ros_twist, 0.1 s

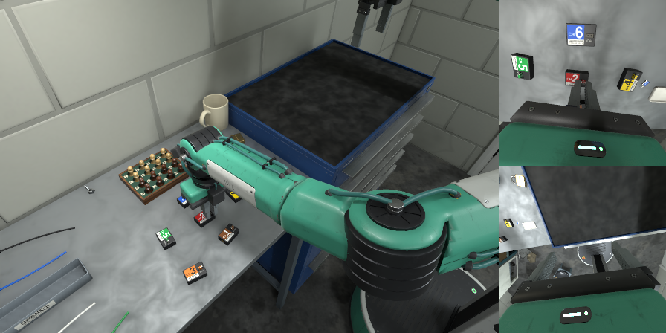R 567 108 1243, 0 0 -100, 0 -100 0, 110. L 622 593 930, 0 1 -100, -12 -99 -1, 10. Camera 260 849 1545, 47 -51 -72, -72 -70 3

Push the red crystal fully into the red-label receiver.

right_twist: {linear: {x: 0.003, y: 0.001, z: -0.002}, angular: {x: 0.00, y: 0.00, z: 0.00}}
right_gripper: {position: 0.110}
left_twist: {linear: {x: 0.001, y: 0.002, z: 0.028}, angular: {x: 0.00, y: 0.00, z: 0.00}}
left_gripper: {position: 0.016}
